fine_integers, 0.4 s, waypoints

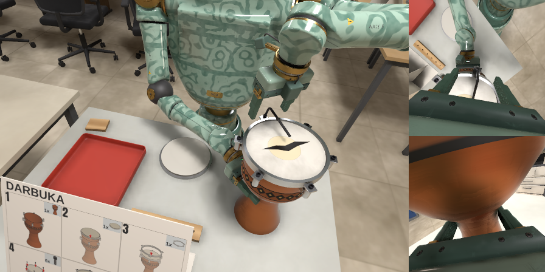R 482 224 129, 63 77 -11, 77 -63 0, 82. L 397 174 342, -12 -8 -99, -57 82 1, 80. Base. Camera 894 113 732, -68 -13 -72, -24 97 5
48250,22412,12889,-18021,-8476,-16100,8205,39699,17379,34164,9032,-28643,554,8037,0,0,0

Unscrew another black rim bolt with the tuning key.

48255,22418,12932,-18005,-8475,-16107,7201,39613,17434,34168,9033,-28645,559,48,16,-8,1
